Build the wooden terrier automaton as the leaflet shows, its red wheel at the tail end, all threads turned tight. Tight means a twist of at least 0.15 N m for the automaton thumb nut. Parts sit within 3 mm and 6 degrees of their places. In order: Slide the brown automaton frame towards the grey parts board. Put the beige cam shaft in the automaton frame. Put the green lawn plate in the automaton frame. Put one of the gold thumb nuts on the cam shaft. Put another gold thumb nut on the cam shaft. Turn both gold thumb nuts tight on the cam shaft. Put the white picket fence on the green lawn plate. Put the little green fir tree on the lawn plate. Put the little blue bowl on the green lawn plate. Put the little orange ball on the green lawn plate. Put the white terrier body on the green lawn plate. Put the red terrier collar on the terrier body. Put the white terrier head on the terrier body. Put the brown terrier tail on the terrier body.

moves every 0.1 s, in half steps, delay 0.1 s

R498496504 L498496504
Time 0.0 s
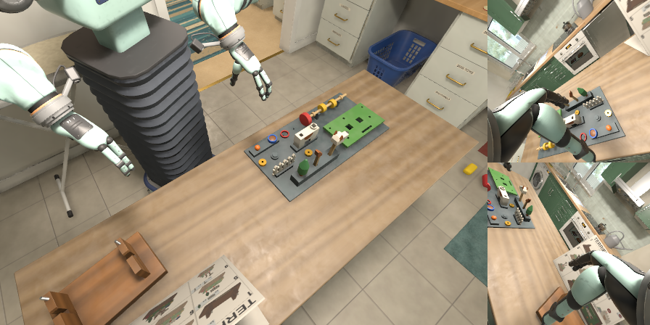C557 R431608324500600500585500447081t513490603i518589604m503590605e342538331 L502613382500600500415500553081t513510603i518411604m503411605e507579465

B503500494
L500498502 B509501480
R502498500 B517502463
B523503450
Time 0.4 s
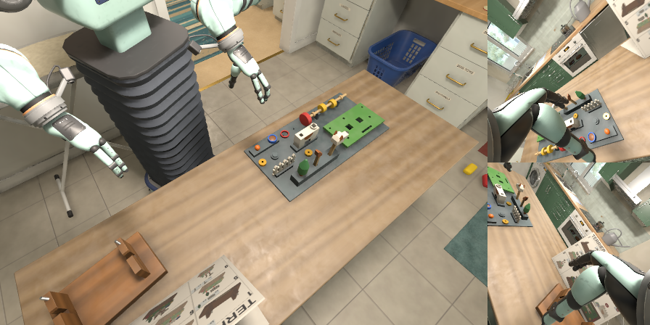C557 R426607322500600500581500442081t513490603i518589604m503590605e338538334 L500613375500600500419500558081t513510603i518411604m503411605e512579457

B526503443
B525502445
B521502454
B515502468
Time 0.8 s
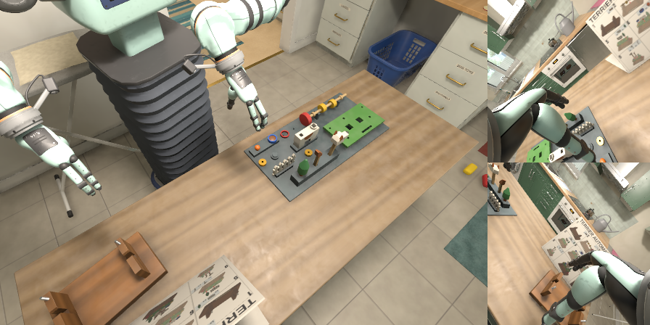C557 R417608314500600500571501429081t513490603i518589604m503590605e330538341 L499614354500600501429499571081t513510603i518411604m503411605e521579435

B506501486
hold
hold
hold
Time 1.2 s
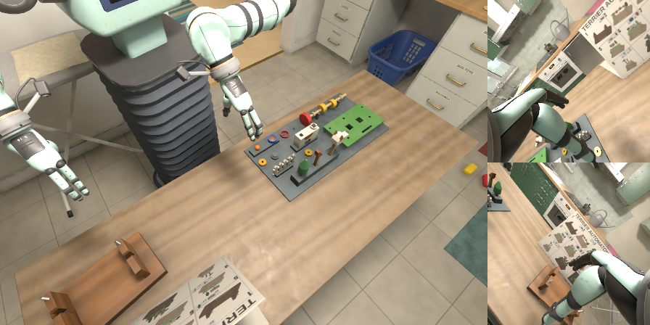C557 R413608314500600500569500428081t513490603i518589604m503590605e329537343 L496613352500600500431500572081t513510603i518411604m503411605e522579431

hold
L506500497
hold
hold
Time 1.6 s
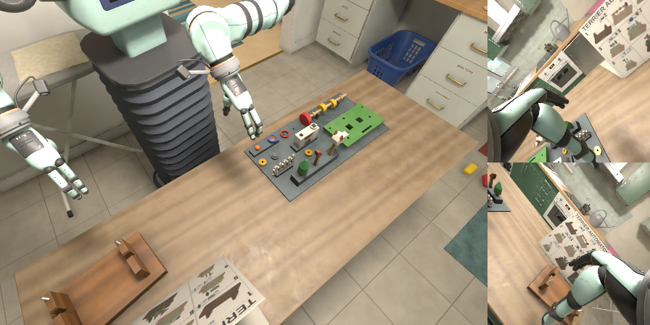C557 R414608313500600500569500427081t513490603i518589604m503590605e329538343 L497613352500600500431500572081t513510603i518411604m503411605e522579431

hold
hold
hold
Li501500500
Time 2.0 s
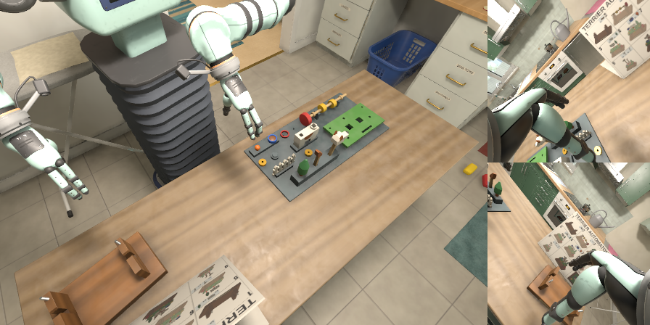C557 R414608314500600500569500428081t513490603i518589604m503590605e329538343 L497613352500600500431500572081t513510603i518411604m503411605e522579431

Lm501500500
Li502500500m502500500
hold
hold
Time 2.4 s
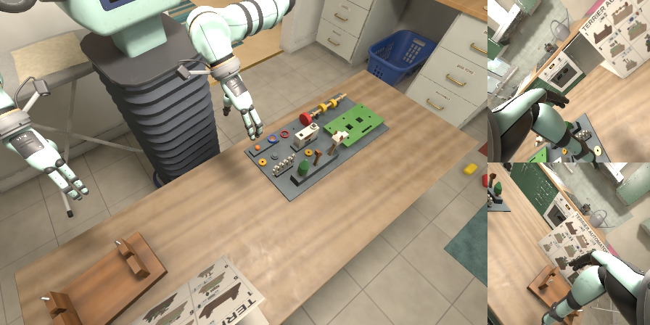C557 R414608314500600500569500428081t513490603i518589604m503590605e329538343 L497613352500600500431500572081t513510603i520411604m505411605e522579431

hold
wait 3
Ri501500500
Rm501500500
Ri502500500m502500500
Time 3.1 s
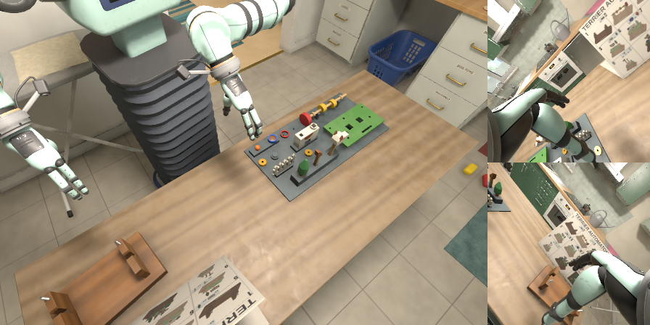C557 R414608314500600500569500428081t513490603i519589604m504590605e329538343 L497613352500600500431500572081t513510603i520411604m505411605e522579431

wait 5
R500496502
R500496496
R501494488500504500500e502506496
R504492478500506498500e505508493
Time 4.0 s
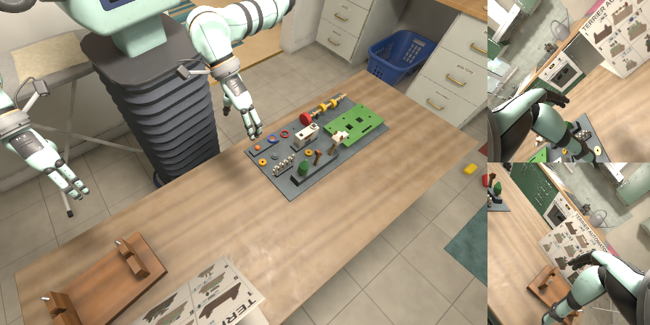C557 R414608312500600500569500427081t513490603i520589604m505590605e329539342 L497613352500600500431500572081t513510603i520411604m505411605e522579431

R505490467500506498500e507510491
R508488459500508500500e509510487
R512484455500508500500e516510482
R513482452500508498500e516510482
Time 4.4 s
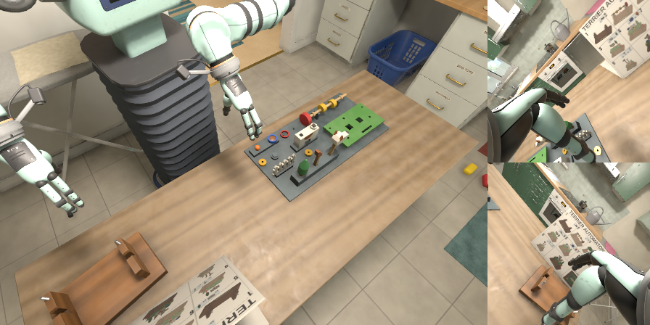C557 R415606304501600501564500423081t513490603i520589604m505590605e332541339 L497613352500600500431500572081t513510603i520411604m505411605e522580431

R515480450500508498500e522506480
R519476450500508500500e530504475
R521472452500506500500e528502477
R522468456498504500500e530494479
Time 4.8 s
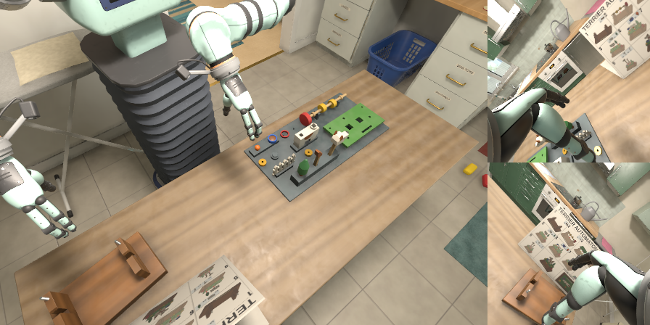C557 R419602292501600502560501420081t513490603i520589604m505590605e337542335 L497613352500600500431500572081t513510603i520411604m505411605e522579431

R522466460498504500500e530486481
R521464466498504500500e528486483
R517464470e527486485
R514468477496502500500e521486490
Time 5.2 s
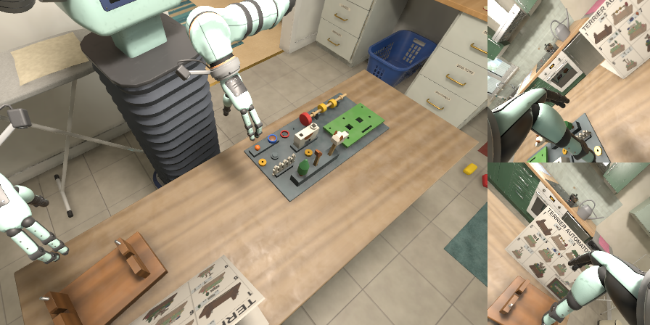C557 R424595283501600502558501418081t513490603i520589604m505590605e344538331 L497613352500600500431500572081t513510603i520411604m505411605e522579431

R509474485e517488492
R505480491e512494495
R504488498
hold
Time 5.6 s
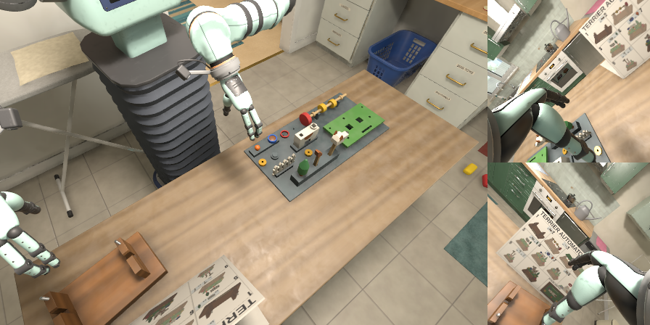C557 R426591279501600500557500418081t513490603i520589604m505590605e346536330 L497613352500600500431500572081t513510603i520411604m505411605e522580431

hold
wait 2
R500496504500500502500
R499494506
R499492506
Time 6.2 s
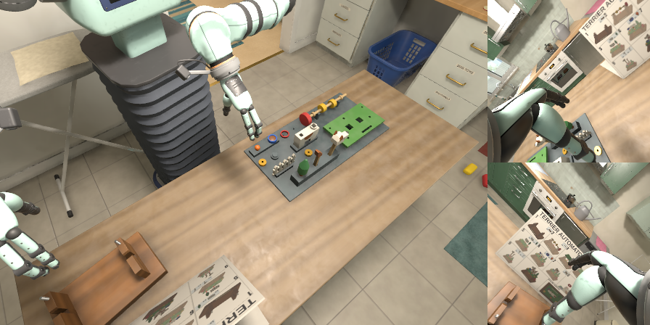C557 R426591279500600501557501418081t513490603i520589604m505590605e346536330 L497613352500600500431500572081t513510603i520411604m505411605e522580431

hold
hold
Ri500499501 L503496506500502500500i500501500
Rt500506501i500491501m500494500 L514494517500510498500t500494501i500509501m500506500
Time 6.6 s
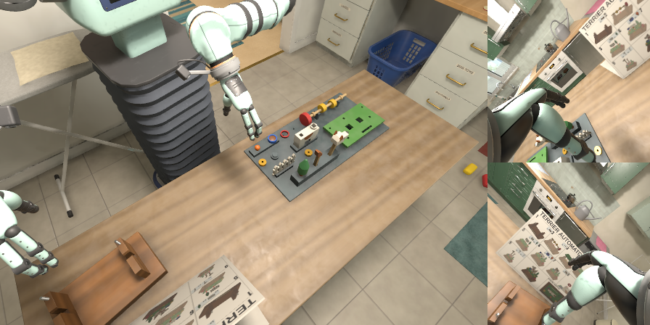C557 R426590279500600500557501418081t513490603i520589604m505590605e346536330 L497613352500600500431500573081t513510603i520411604m505411605e522580432

Rt500511501i500486501m500488500 L527492530500518498500t500489501i500514501m500512500
Rt500512501m500488500 L542490540500526496500t500488501i500514501m500512500
Rt500512500i500490499m500488500 L551488549500532496500t500488500i500512500m500512500
Rt500511500i500490500m500488500 L555488553500536496500t500489500i500511500m500512500
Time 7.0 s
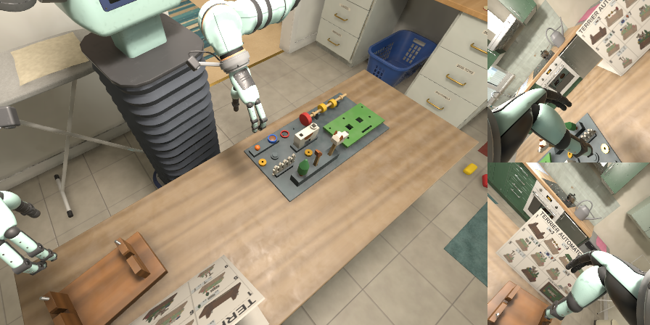C557 R426590279500600501557501418064t513501605i520575605m505578605e346536330 L504612359503600500444502583063t513499605i520426606m505422605e531579444

R500496504498502500500t500505500i500495500m500490500 L555488553500536496500t500488500i500510500m500512500
Rt500505500i500496500m500495500 L553488553500536496500t500488500i500510500m500512500
R498498502500500500500t500501500i500499500m500500499 L553488551499536494500t500490500i500505500m500505500
Rt500511499i500494499m500496499 L553488551499536494500t500497500i500504500m500505500
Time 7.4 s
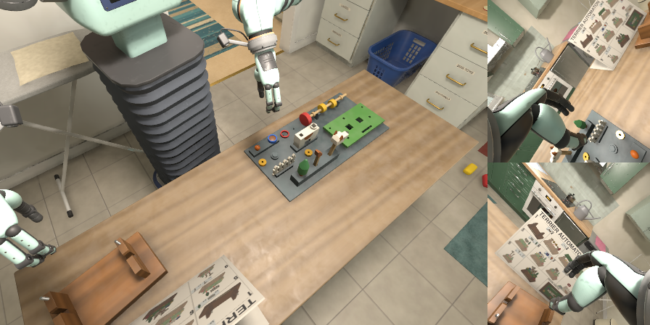C557 R426590279500600500556500417047t513509605i520568605m505568605e346536330 L516610370506600498469504595036t513486605i520438606m505436605e538576463

Rt500501500i500499500m500499500 L553488551502534496500t500497500m500503500
Rt500507500i500496500m500496500 L553488553502534496500t500497499i500503499m500503499
Rt500498500i500502500m500501500 L553488553500536496500t501487497i499507498m500507498
Rm500501500 L553488553500536496500t500498500i500501500m500501500
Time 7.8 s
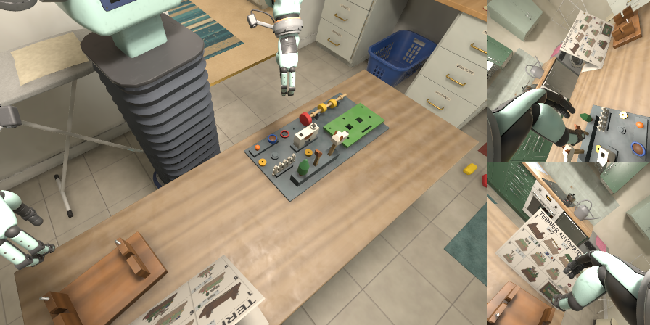C557 R426591279500600500556500417039t513514605i520565605m505566605e346536330 L528607381509599496496504600028t513481604i520442605m505440605e541571480

Ri500502500 L555488553501536494500t500502501i500498501
L553488551501536494500
R500496502 L553488551500536496500
L553490551500536496500
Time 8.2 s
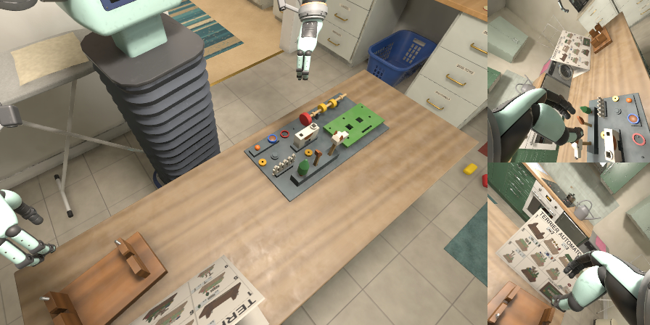C557 R426590279500600500556500417042t513512604i520566605m505567605e346536330 L540605392512599493524504597027t513480605i520441606m505441605e541566492

L553488551499536494500
L553488551499536494500
L553488553501536494500
L551488551501536494500
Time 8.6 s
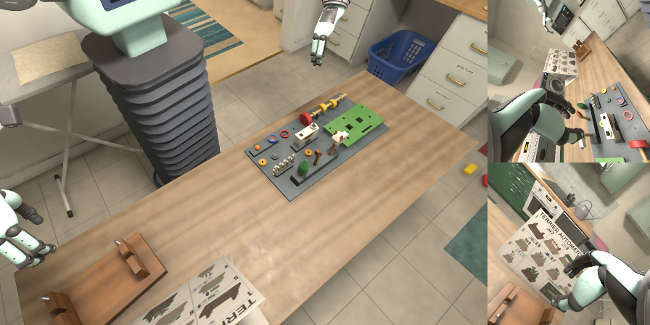C557 R426590279500600500556500417042t513512604i520566605m505567605e346536330 L553603404513598489550504586028t513481605i520441606m505441605e540564497

L551490551501536494500
L553490551501536494500
L551488547502534496500
L540490540502528496500
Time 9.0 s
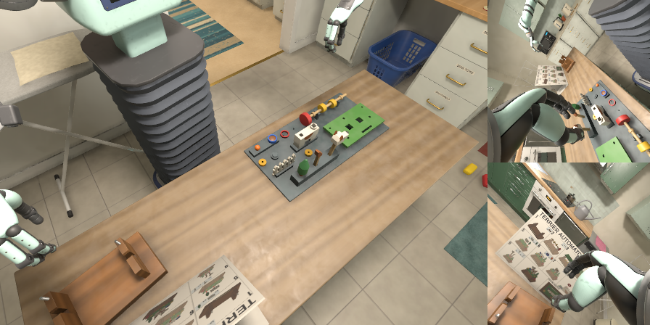C557 R426590279500600500556500417042t513512604i520566605m505567605e346536330 L565601415513598485572501569028t513481605i520441606m505441605e540563497

L529494529502522496500
L514496517
hold
hold
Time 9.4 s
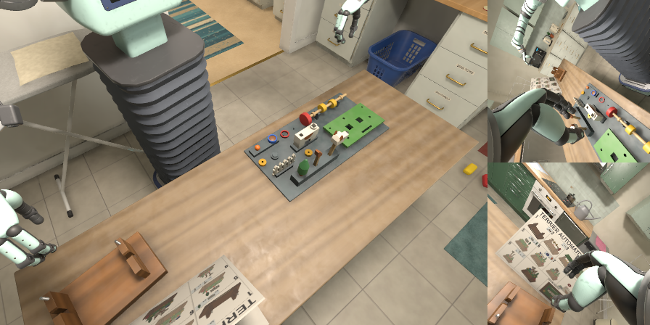C557 R426590279500600500556500417042t513512604i520566605m505567605e346536330 L570600420513598483580500560028t513481605i520441606m505441605e541562496

hold
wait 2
R498498500
L498496502
hold
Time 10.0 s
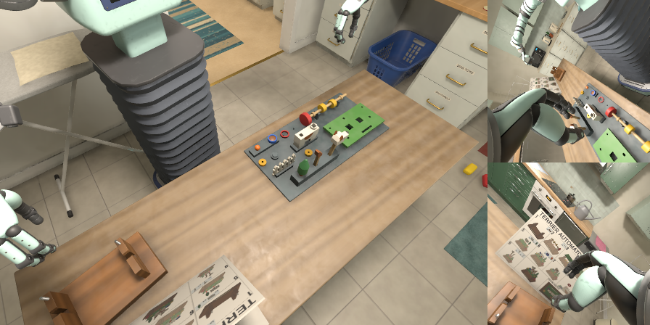C557 R426590279500600500556500417042t513512604i520566605m505567605e346536330 L570600420513598484580499560028t513481605i520441606m505441605e541562496

hold
hold
R498500502 L498500502
R498508502e500514498 L498508502e500516498
R498518502e500530498 L498518502e500530496
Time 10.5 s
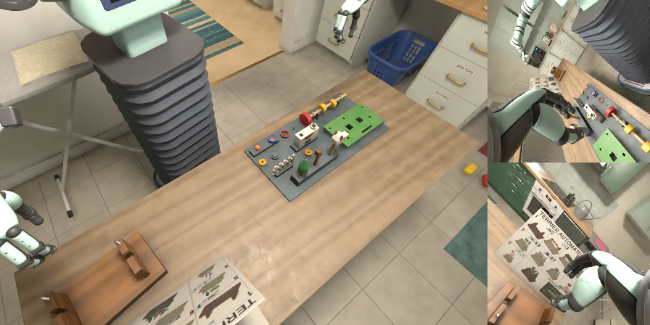C557 R426591279500600500556500417042t513512604i520566605m505567605e346537330 L570601420513598484580499560028t513481605i520441606m505441605e540563495

R498530500e500540498 L498528502e502540496
R498538500e502546498 L498538502e502546498
R500546502e500552498 L498546500e502552498
R500546502e502552496 L500546500e502552496
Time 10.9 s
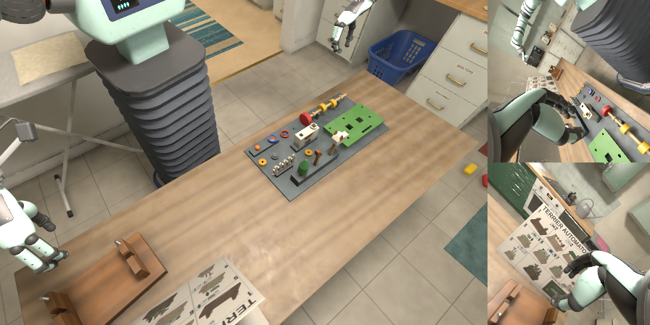C557 R426601279500600500556500417042t513512604i520566605m505567605e346547329 L570610420513598484580499560028t513481605i520441606m505441605e541574495

R498536500e500542498 L500536502e502544498
R498532500e500538498 L498532502e502538500
R498532502e502540498 L498534502e504538498
R498534502e502540498 L498534502e504540498
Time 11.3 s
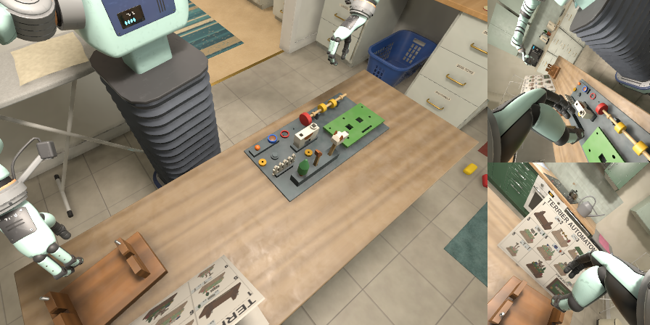C557 R426610279500600500556500417042t513512604i520566605m505567605e346557329 L570619420513598484580499560028t513481605i520441606m505441605e541583495

R498534502e502540498 L498534502e504540498
R498532502e502538498 L498532502e504538498
R498532502e502536498 L498532502e504536498
R498528502e502532498 L498528502e504534498
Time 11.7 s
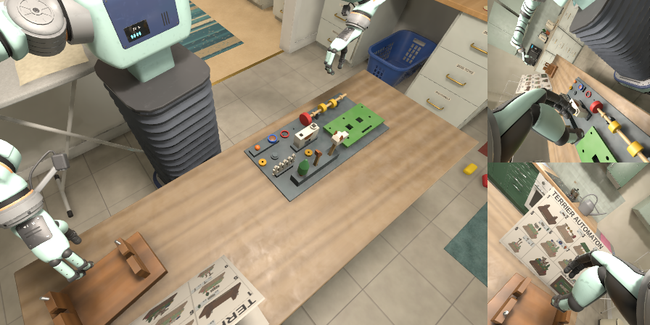C557 R426618279500600500556500417042t513512604i520566605m505567605e345565329 L570628420513598484580499560028t513481605i520441606m505441605e541592496

R498530502e504532498 L498528500e506534497
R498536502e504538496 L498534500e506538497
R498534500e504538496 L498534502e506538499
R498534500e504536496 L500536502e506538499
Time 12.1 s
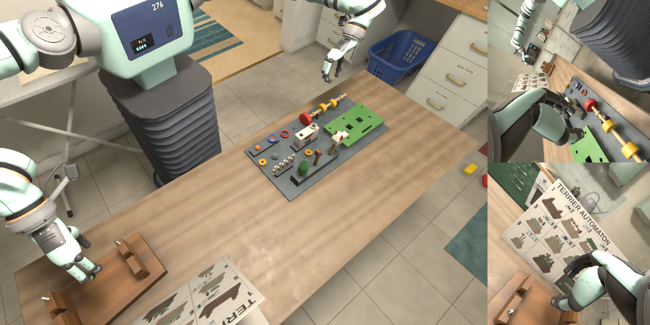C557 R426626279500600500556500417042t513512604i520566605m505567605e345572328 L570635420513598484580499560028t513481605i520441606m505441605e542600496

R498534502e504536496 L498536502e506540497
R498532502e504534496 L498532502e506538499
R498532502e504534496 L498532502e506538499
R498532502e504534498 L498532502e506538499
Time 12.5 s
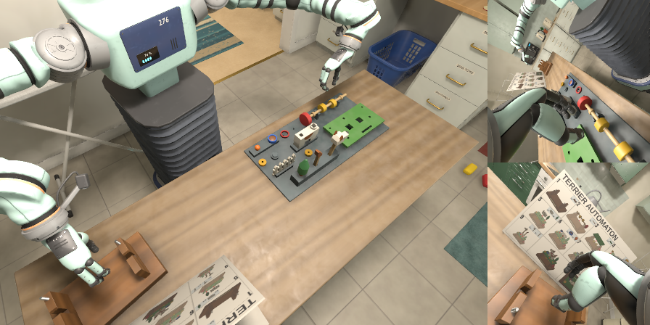C557 R426635279500600500556500417042t513512604i520566605m505567605e345580328 L570644420513598484580499560028t513481605i520441606m505441605e543608497

R498530502e502534498 L498530502e506536499
R498526502e502530498 L498526502e506534499
R498514502e502522500 L498514502e506524499
Re502512500 Le504514500
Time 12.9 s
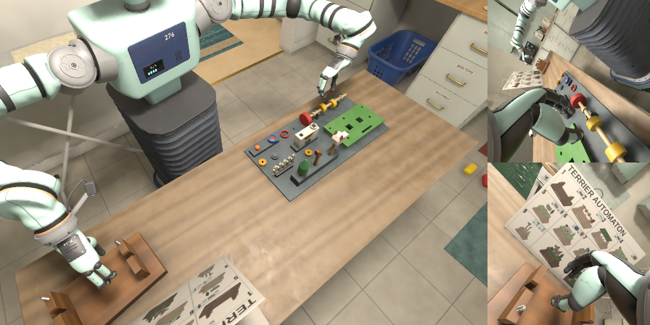C557 R426640279500600500556500417042t513512604i520566605m505567605e345585328 L570650420513598484580499560028t513481605i520441606m505441605e544615498

hold
R496496502
R496500502
L498500502
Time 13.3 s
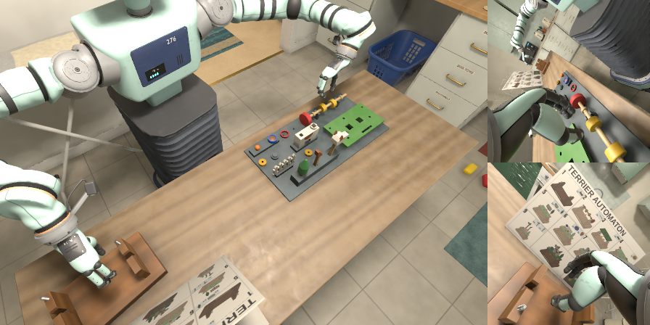C557 R426640279500600500556500417042t513512604i520566605m505567605e345585329 L570649420513598483580499560028t513481605i520441606m505441605e544615498

hold
R498520502
R498542502
R498556504
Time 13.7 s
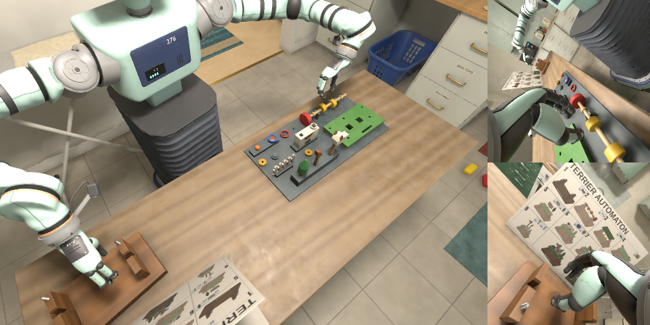C557 R426645279500600500556500417042t513512604i520566605m505567605e345587328 L570650420513598484580499560028t513481605i520441606m505441605e544615498

R498560504
R498548502
R498532504
R503520508
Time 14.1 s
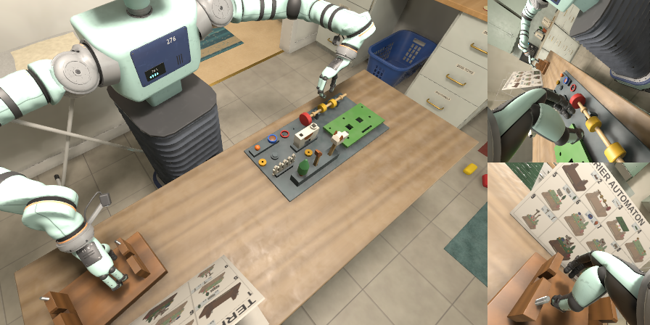C557 R426656280500600500556500417042t513512604i520566605m505567605e346591326 L570650420513598484580499560028t513481605i520441606m505441605e544615498

R509510511
R514504515
R516500517
R520498522
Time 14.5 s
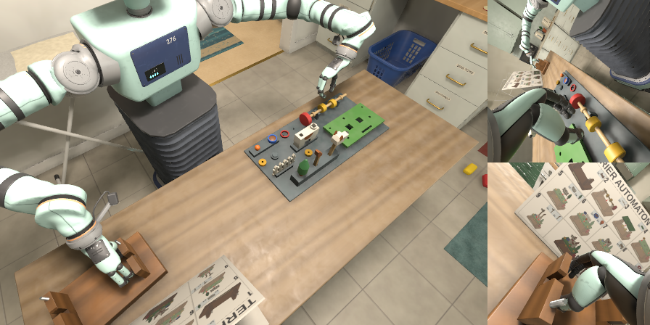C557 R428658282500600500556500417042t510512604i520566605m505567605e347593325 L570650420513598484580499560028t513481605i520441606m505441605e544615498

R529498529
R540498538t505499500
R547498548t506499501
R551496549i501500500
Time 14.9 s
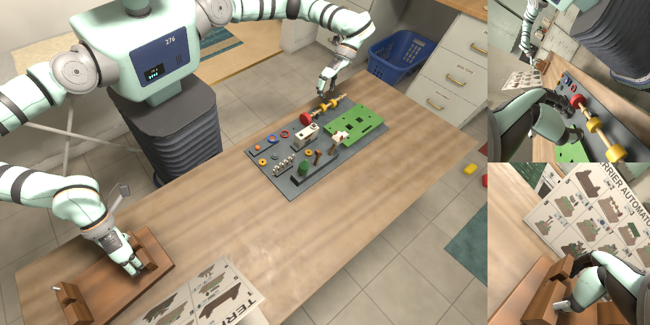C557 R436658289500600500556500417042t510512604i519567605m505567605e351598322 L569649420513598484580499560028t513481605i520441606m505441605e544615498

R549496549t506499501
R549496549t506500500i502500500
R549496547t506500500
R549496547
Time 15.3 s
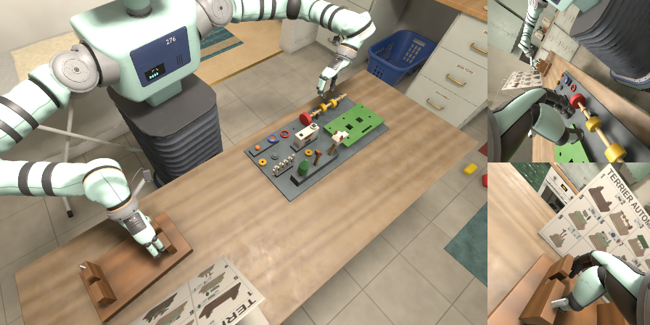C557 R446658299500600500556500417042t512512604i520567605m505567605e358604318 L570650420513598484580499560028t513481605i520441606m505441605e544615498

R547496550
R547496548
R547498548
R547498548
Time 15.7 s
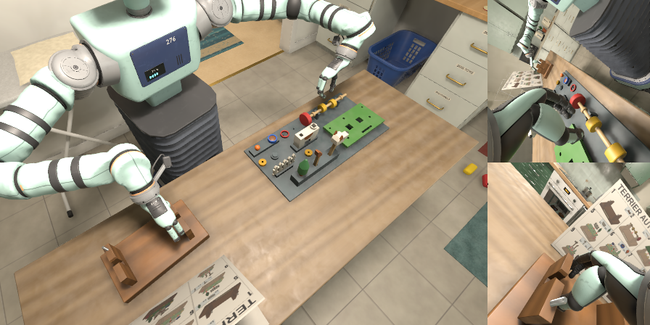C557 R456658308500600500556500417042t514512605i521567605m505567605e369610314 L570650420513598484580499560028t513481605i520441606m505441605e544615498

R549496549i500500501
R549496549t503500500
R549496547
R547498548i500499500
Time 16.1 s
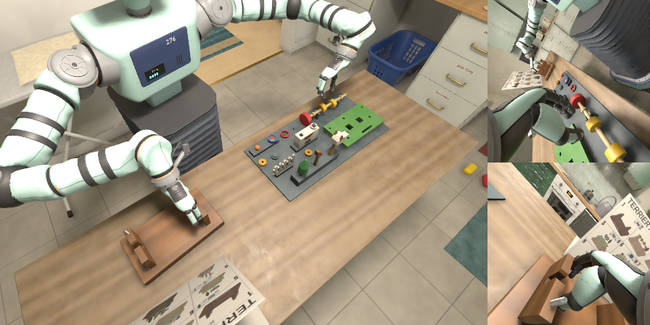C557 R466658318500600500556500417043t514512604i520567606m505567605e382614312 L570650420513598484580499560028t513481605i520441606m505441605e544615498

R547498548t502500500
R547496548
R547496550
R547496548
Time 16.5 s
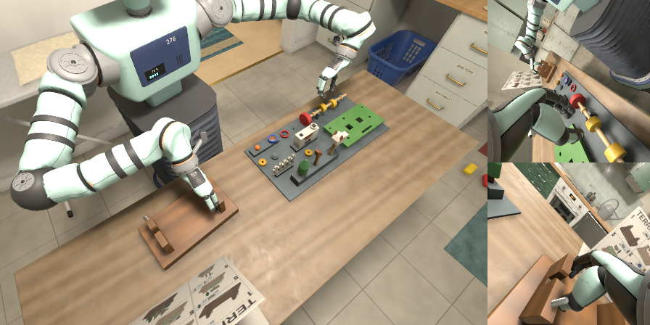C557 R476658327500600500556500417042t513512604i520567606m505567605e396617313 L570650420513598484580499560028t513481605i520441606m505441605e544615498

R547496548i501499499
R547496548
R545496548
R540496542t503499501
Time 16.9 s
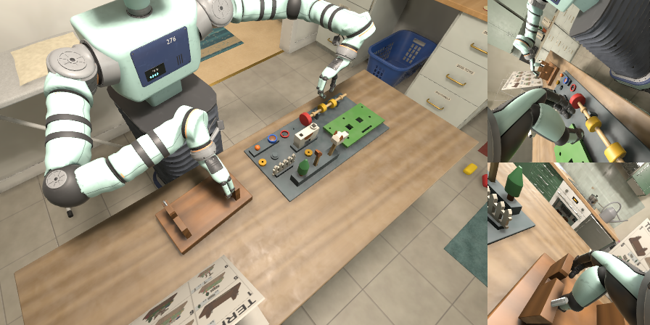C557 R486658337500600500556500417041t513513604i520566605m505567605e410617315 L570650420513598484580499560028t513481605i520441606m505441605e544615498

R534496535
R525498528
R518498522i501501500
R509496513
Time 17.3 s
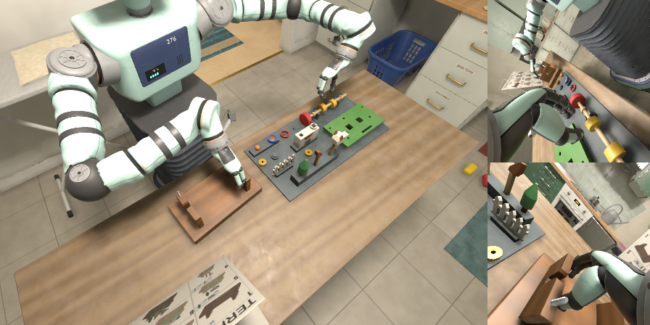C557 R492658342500600500556500417042t513512605i520566605m505567605e418617318 L570650420513598484580499560028t513481605i520441606m505441605e544615498

Rt503500500i501501501
R500498502t503500499
hold
R498496502t502501499i500498500m500499500
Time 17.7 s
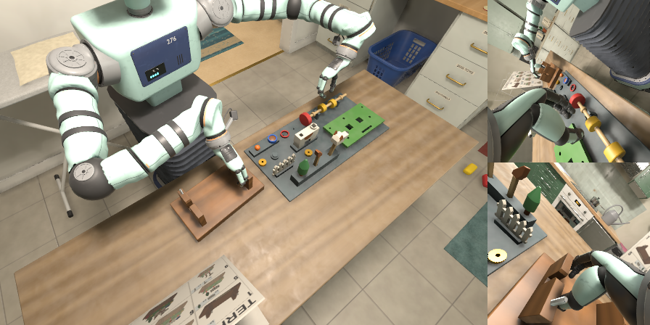C557 R493658343500600500557500417042t513512605i521567606m505567605e419617318 L570650420513598484580499560028t513481605i520441606m505441605e544615498

R494490499t500505500i499494500m500496501 L496514498494502497500
R491482495m500496500 L494536497489502495500
R491472495t499503500i499497499m500499500 L492544497492500497500
R494464497500498500500t501520495i499490497m500491497 L494540499496500496500
